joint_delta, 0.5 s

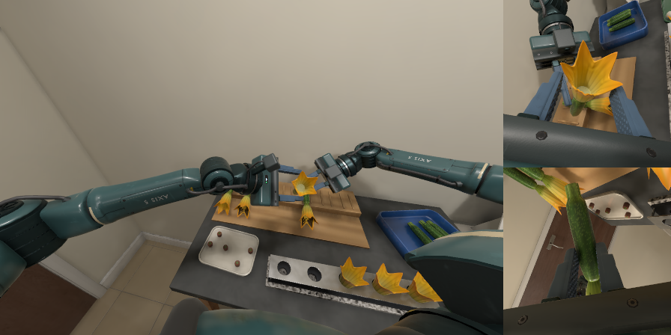R joints 67 82 -81 98 -32 62 53, 422 -294 173, 13 86 -49, -83 -17 -52, 22. L joints 78 9 -86 98 -96 26 -49, 375 -235 244, -2 -93 -37, -73 27 -63, 56. Torso joints 455. Base. Head -18 37. Camera 112 -27 537, 76 -25 -60, -31 -95 0

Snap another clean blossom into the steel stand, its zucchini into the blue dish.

R500500500500501500499494 L495469494471483494510500 B500500500
